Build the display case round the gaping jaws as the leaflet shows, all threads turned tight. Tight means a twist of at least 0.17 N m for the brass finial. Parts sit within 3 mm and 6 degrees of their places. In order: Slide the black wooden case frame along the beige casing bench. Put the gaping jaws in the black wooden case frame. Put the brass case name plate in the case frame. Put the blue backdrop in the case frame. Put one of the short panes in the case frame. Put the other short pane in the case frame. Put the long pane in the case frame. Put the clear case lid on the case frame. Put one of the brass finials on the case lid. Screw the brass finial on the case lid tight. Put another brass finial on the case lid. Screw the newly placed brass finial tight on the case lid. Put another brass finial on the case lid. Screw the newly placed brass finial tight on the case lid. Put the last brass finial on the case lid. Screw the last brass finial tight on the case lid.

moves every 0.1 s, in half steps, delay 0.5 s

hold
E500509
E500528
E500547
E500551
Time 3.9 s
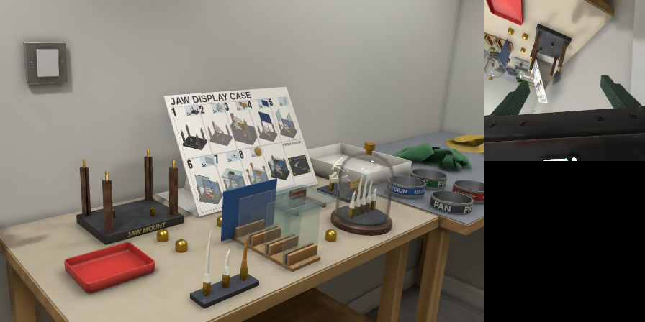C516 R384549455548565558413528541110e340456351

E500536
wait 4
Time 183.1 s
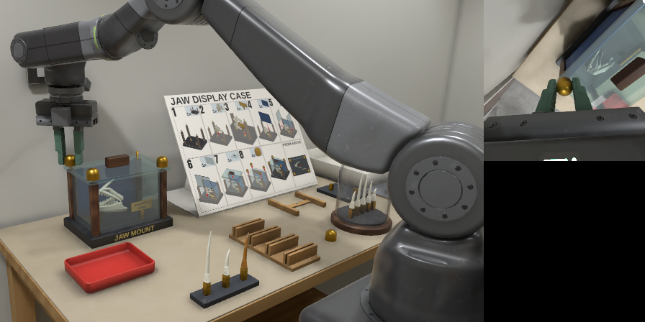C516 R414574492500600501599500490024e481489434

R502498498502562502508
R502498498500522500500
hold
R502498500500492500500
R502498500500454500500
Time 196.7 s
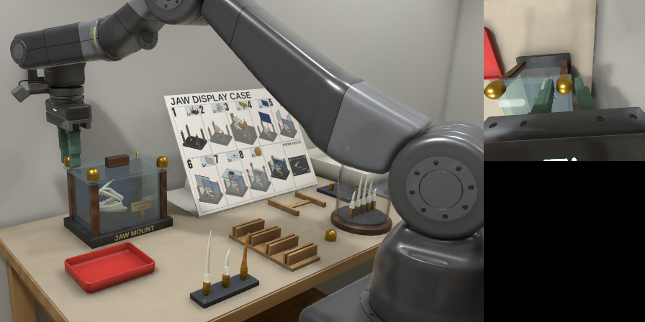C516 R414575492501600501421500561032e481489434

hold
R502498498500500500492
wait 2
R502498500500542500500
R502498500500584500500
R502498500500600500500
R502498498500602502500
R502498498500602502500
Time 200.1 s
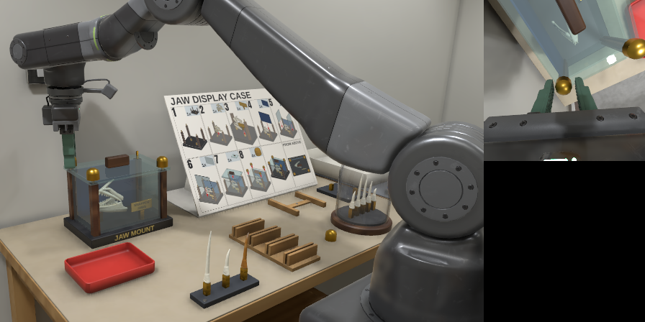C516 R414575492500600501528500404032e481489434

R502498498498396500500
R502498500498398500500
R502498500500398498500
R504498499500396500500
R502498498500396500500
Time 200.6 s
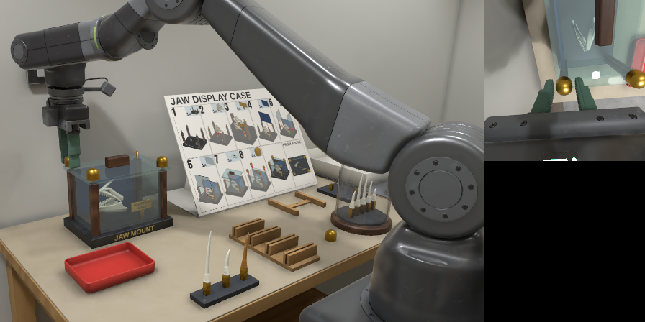C516 R414575492500600501579500438032e481489434

R502498500500396500500
R502498498500396500500
R504498499500396500500
R504498501500396498500
R502498500500396498500
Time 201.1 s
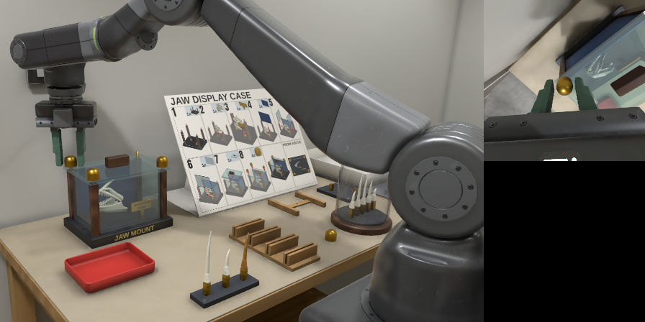C516 R414575492500600500595500531032e481489434

R502498498500398500500
R502498498500398500500
R502498500500396500500
R502498500500396500500
R502498500500396498500
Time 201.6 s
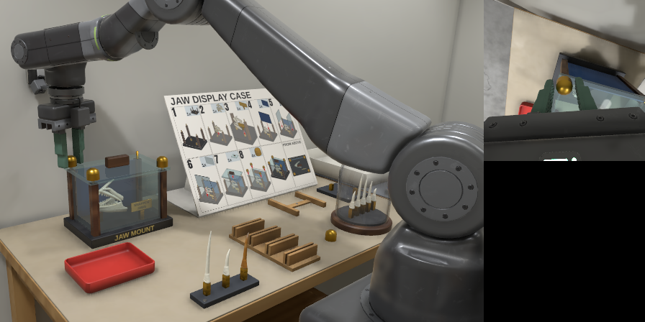C516 R414575492501600501526499597032e481489434

R502498498500404498468
R502498498500440500500
hold
hold
hold
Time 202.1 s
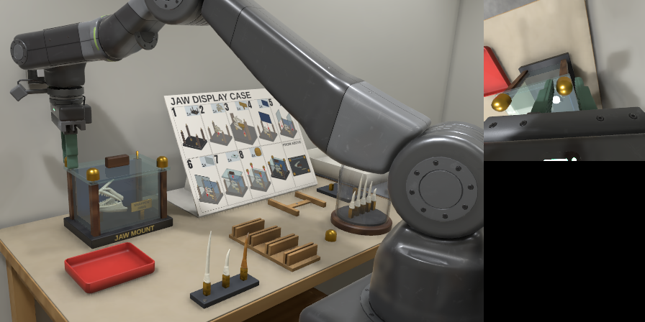C516 R414575492500600501434500575032e481489434

R504498501500500500500
hold
hold
R504498501500544500500
R504498501500586500500
R504498501500600502500
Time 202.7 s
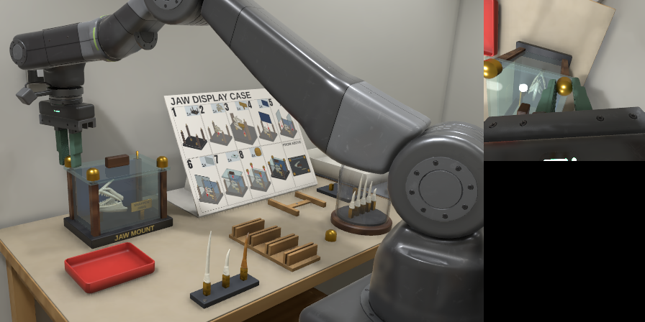C516 R413575492500600501412500547023e481489434

R504498501500602502500
R504498501500602500500
R504498499502602500500
R504498499502602500500
R504498499502602500500
R504498499502602500500
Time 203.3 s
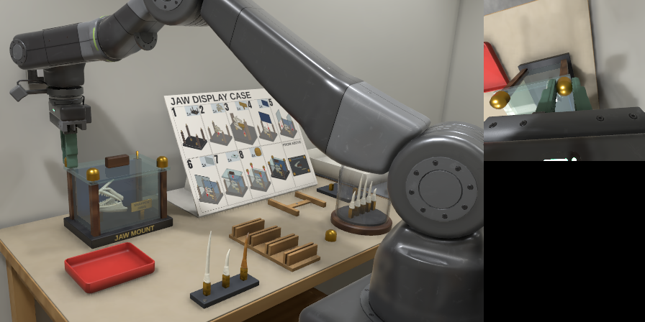C516 R413575492500600500463500593023e481489434

R504498499502602500500
R504498499502602500500
R504498499500602500500
R504498499500600500500
R504498499500600500500
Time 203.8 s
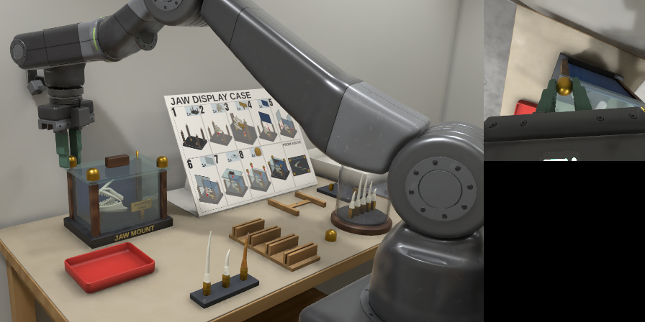C516 R413575492500600500547500588023e481489434

R502498498500602500500
R502498498502602500500
R502498498502602500500
R502498498502604502500
R502498498500604502500
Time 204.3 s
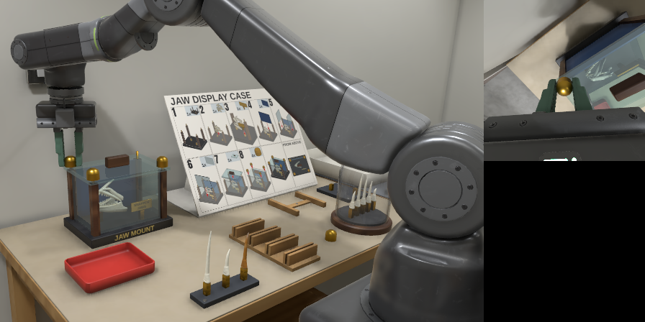C516 R414575492500600500600500502023e481489434

R502498498500596500509
R504498501500562500500
hold
hold
hold
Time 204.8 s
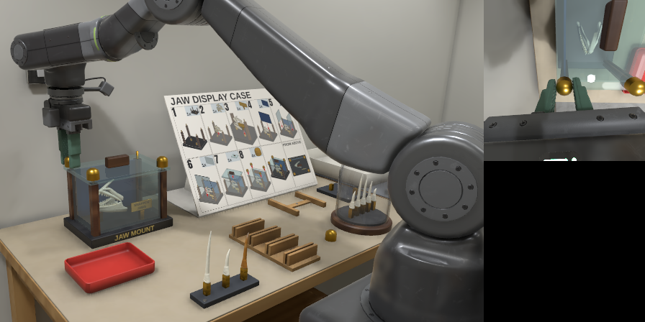C516 R413575492500600501566500425025e481489434

hold
hold
hold
R502478498
R503460496
R508450491
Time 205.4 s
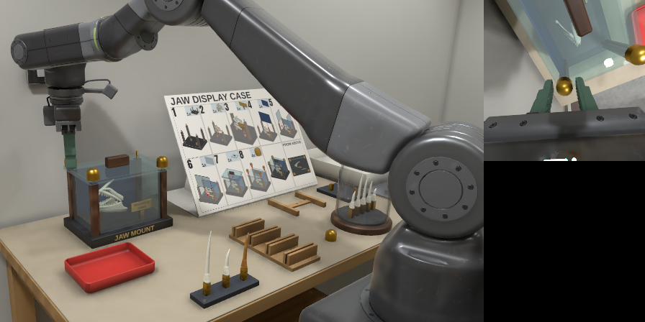C516 R414575492500600500535500406034e481489434

R517452483502500502500
R536458463503498505500
R555466446505496507500
R575478450508492511500
R589492466512488516500
R597506490515486519500
R601516504519482517500
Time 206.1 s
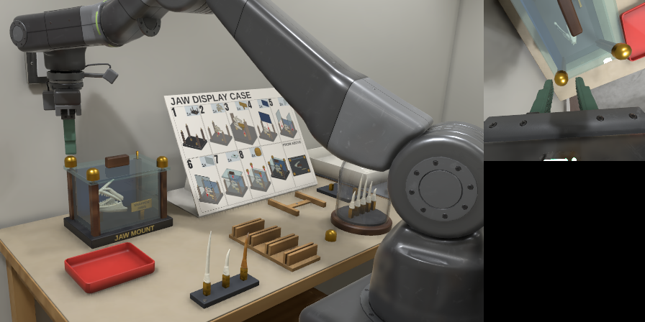C516 R416565489499600501535501406034e487478430

R602522511522480516500
R600522510520480511503
R602520511519480505500
R604520509516480501500
R604522509513480496500
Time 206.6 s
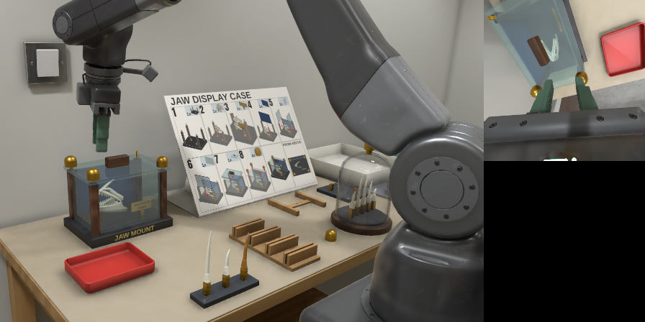C516 R438562481485598512543517411034e508455420

R604522509511480492500
R606522507510480487500
R606522507509482485500
R606520507508482487500
R606522507506480487500
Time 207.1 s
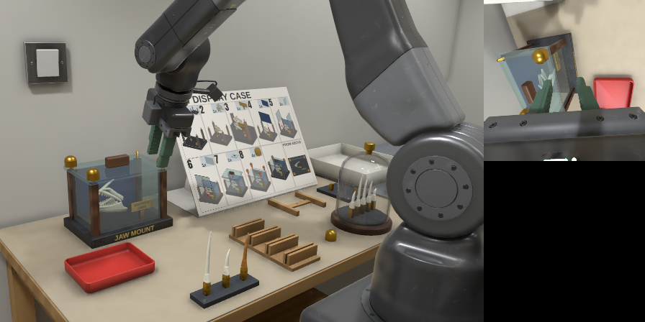C516 R463568483474594524556534425037e520448419

R606522507505480485500
R604522507503482482500
R607522505497480481500
R607524503491480480500
R607524501483482479500
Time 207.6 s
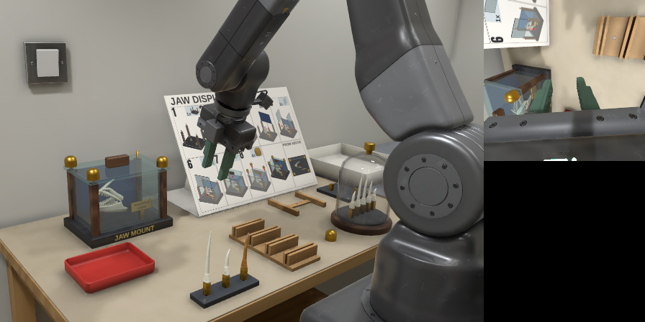C516 R495575486479594528574534442037e531444422

R608524499477484480500
R605522501474488486500
R599526500476490488500
R581540499481492493500
R559554500488496496500
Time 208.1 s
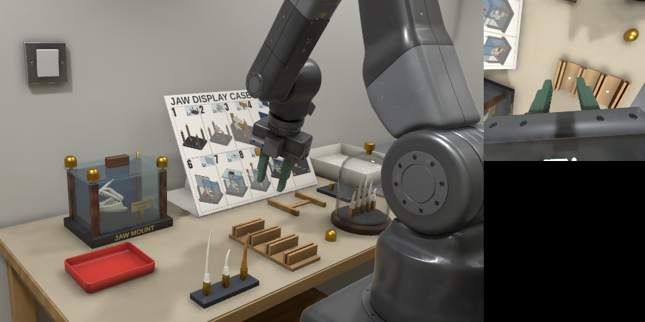C516 R524582488490597522588519457037e539445430

R531554499494498497500
R510542500
R500522498
R500506498
hold
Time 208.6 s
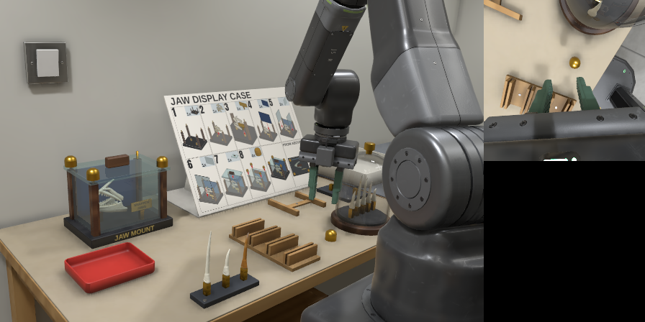C516 R549591488499600501594502465037e547452445

hold
hold
hold
R498500498
R496500497
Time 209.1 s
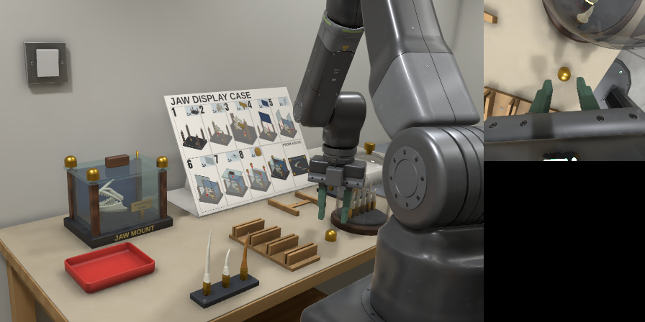C516 R552599488500600500594500465037e546455451

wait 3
R500504498500494500500
R502512498500488500500
R502530500500486500500
R502544500500486500500
R500542500
R500530500500498500481
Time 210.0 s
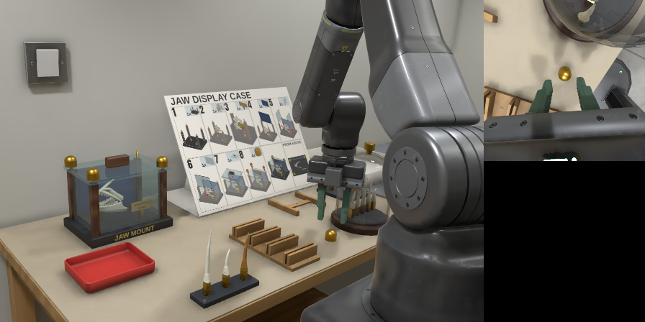C516 R552599488500600500594500466037e545456451

R500514498
hold
hold
hold
hold
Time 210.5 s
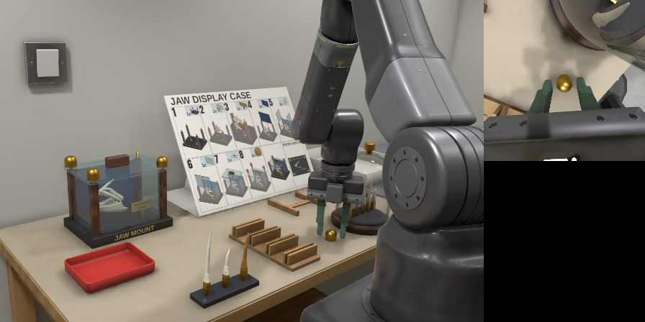C516 R552609489500600499597500476037e543463459

R500498498502500500492
hold
R500498498500500500500
hold
hold
R500484498
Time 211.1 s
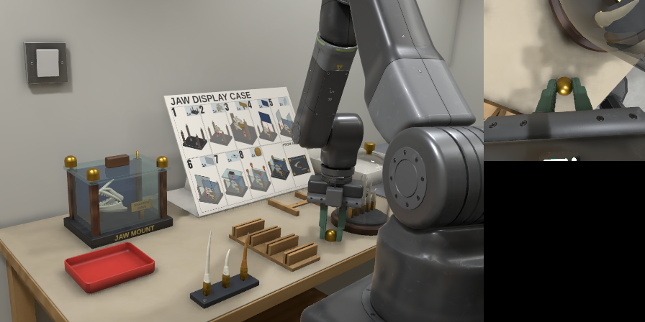C516 R552609488500600500597500476024e543463459

R498468498
R490448500504498501500
R477436506508492501500
R449440514514482502500
R425450524524472504500
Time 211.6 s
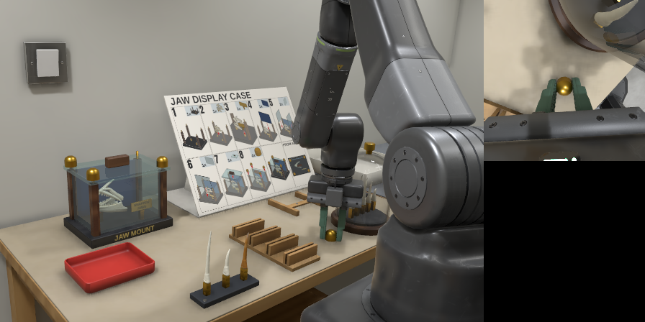C516 R552608489500600500597500476024e544462458

R410458530532460503500
R404464531536448504500
R402466529532438501500
R404466527525432494500
R404464527518430489500
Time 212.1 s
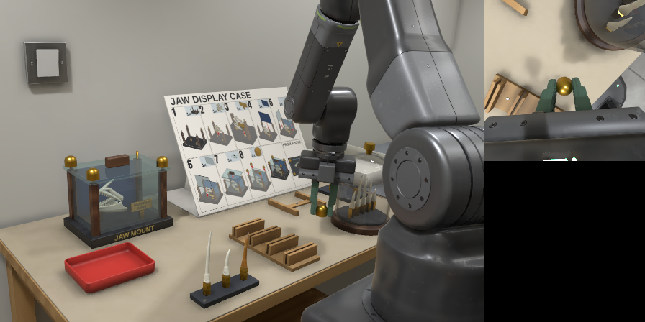C516 R544595491498600508599503486024e543454448

R403466525512430486500
R403466525510432486500
R405468523510432486500
R407466523513430484500
R407466523513430484500
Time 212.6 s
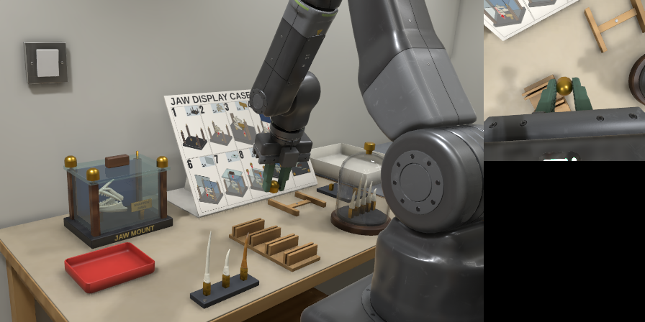C516 R515584501487594531589497546024e533450436

R405466523511430482500
R405466523509430481500
R409466522504432478500
R412468518496434475500
R412470518486438471500
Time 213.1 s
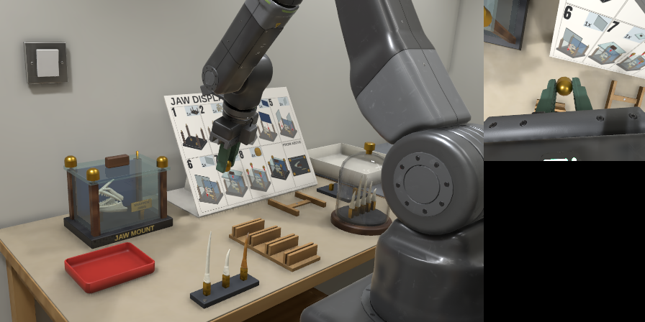C516 R491576507481593531546480587024e526451434

R414470516481444470500
R417470515478454476500
R422476516481466481500
R439498512488480488500
R458520509493490495500
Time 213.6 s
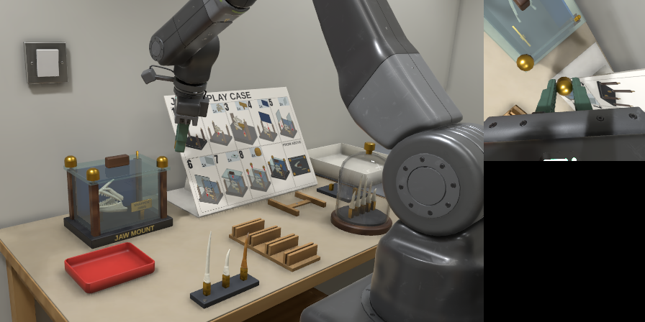C516 R463567514486597518474479594024e513460438

R479532505496494497500
R494534501
R500520500
R502504500
hold
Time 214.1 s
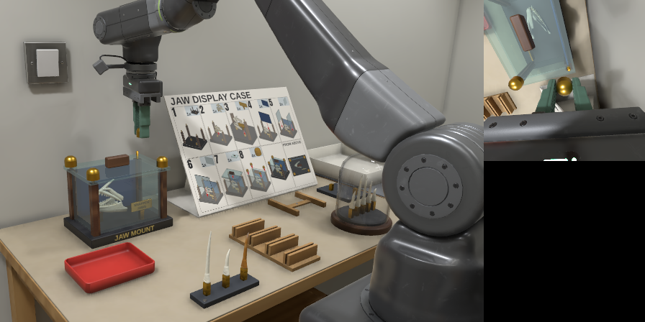C516 R444565517500600500446500584024e498479446

hold
hold
hold
R502498498
hold
hold
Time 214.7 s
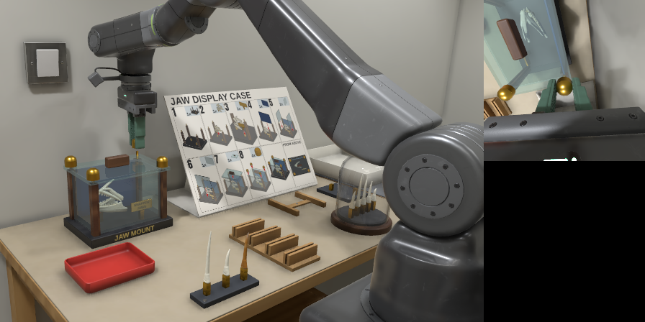C516 R443570518500600500445500584024e496482448

hold
R502502498
R502506500
R500508500
R500506498
R500506498
R502508498
R502508498
R502506498
R502504498
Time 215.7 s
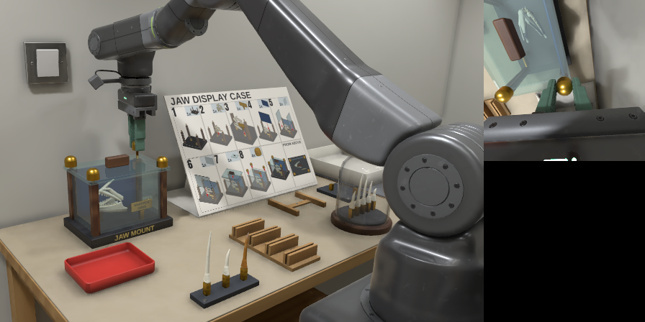C516 R443572518500600500445500584024e496483448

hold
hold
R502500498500544500500
R502500498500586500500
R502498498500600500500
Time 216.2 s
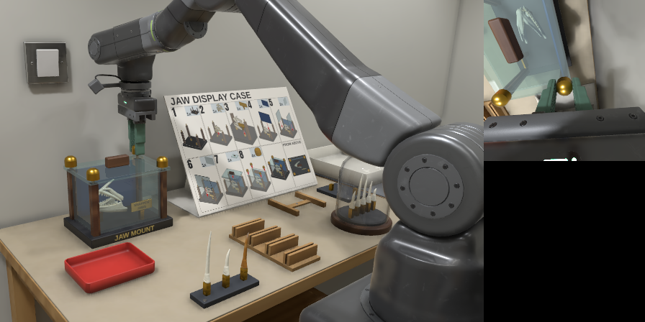C516 R443574518500600500445500584024e495483448

R502498498500602500500
R502498498500604500500
R502500498500604500500
R502500498500602500500
R502500498500602498500
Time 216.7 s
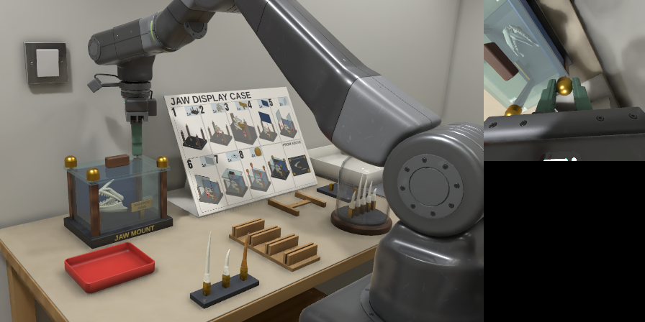C516 R443574518500600500493500600024e495484448

R502500498500604498500
R502498498502604500500
R500498498502602500500
R500498498500602500500
R500498498500602500500
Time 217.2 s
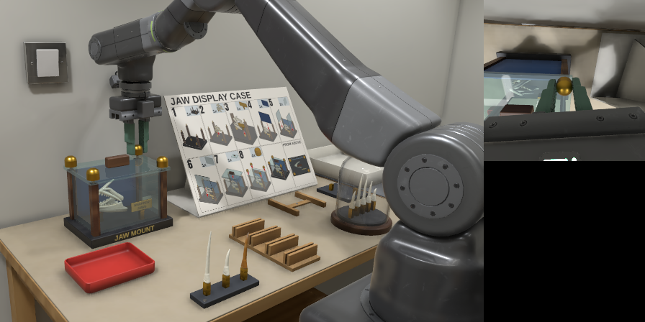C516 R443574518500600499579500561024e495484449

R500498498502602500500
R500498498502604500500
R500498498500604500500
R500498498500602500500
R500500498502596500510
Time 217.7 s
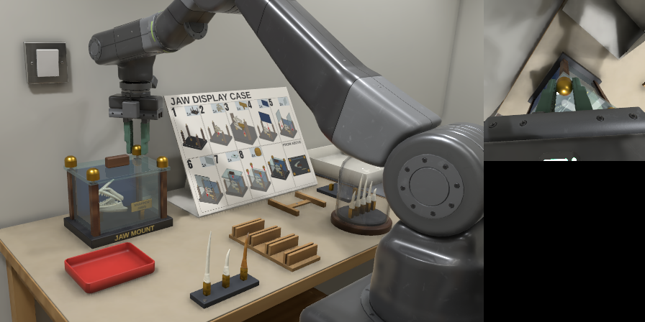C516 R443574518500600500595500469024e495484449

R500500498500560500508
R500500498500520500500
hold
R502496498500492500500
R502496498500454500500
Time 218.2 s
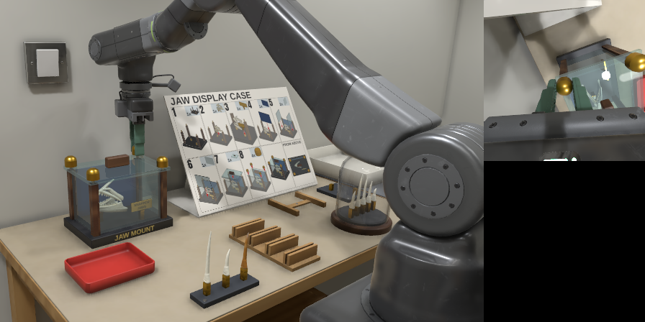C516 R443574518500600500537500407024e495484449

R502498498500414500500
R500498498500396500500
R500498500500394500500
R502498500498394500500
R502500498498394500500
